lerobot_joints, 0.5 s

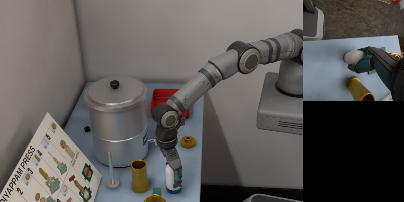R joints -47 75 3 42 3 63 -90, 427 400 814, 38 -36 -85, -62 59 -52, 52, tips 15 37 103, 19 103 97, 3 101 103. Torso joints 583. Base. Camera 90 1483 1780, 28 -80 -53, -95 -31 -5
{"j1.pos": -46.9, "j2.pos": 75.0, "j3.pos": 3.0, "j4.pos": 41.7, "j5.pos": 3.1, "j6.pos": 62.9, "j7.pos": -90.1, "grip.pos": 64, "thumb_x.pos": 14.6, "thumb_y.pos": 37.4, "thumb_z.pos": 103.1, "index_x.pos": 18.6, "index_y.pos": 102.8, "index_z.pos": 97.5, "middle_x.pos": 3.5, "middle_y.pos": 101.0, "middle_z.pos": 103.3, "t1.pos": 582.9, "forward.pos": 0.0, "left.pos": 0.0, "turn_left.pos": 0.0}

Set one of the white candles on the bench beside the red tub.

{"j1.pos": -37.9, "j2.pos": 52.6, "j3.pos": 4.4, "j4.pos": 72.0, "j5.pos": 3.3, "j6.pos": 55.8, "j7.pos": -98.2, "grip.pos": 46, "thumb_x.pos": 16.1, "thumb_y.pos": 60.8, "thumb_z.pos": 90.9, "index_x.pos": 17.2, "index_y.pos": 95.9, "index_z.pos": 101.1, "middle_x.pos": 4.9, "middle_y.pos": 85.7, "middle_z.pos": 107.0, "t1.pos": 583.0, "forward.pos": 0.0, "left.pos": 0.0, "turn_left.pos": 0.0}
